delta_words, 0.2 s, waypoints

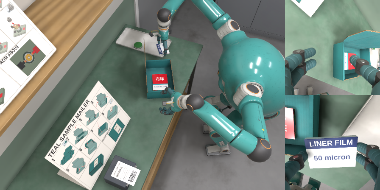R 84 1079 1093, 0 100 -1, -21 1 98, 85, tips 0 -52 145, 12 50 146, -12 49 146. L 64 1026 670, -51 70 50, 0 -58 81, 61, tips 0 40 146, 12 -38 146, -12 -37 146. Base. Camera 1199, -3 82 57, 100 4 0

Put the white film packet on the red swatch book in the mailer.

R left 1 down 3 near 48 cw 3 close 15t500509500i500492500m500491500 L right 0 open 1t500500500i500500500m500499500
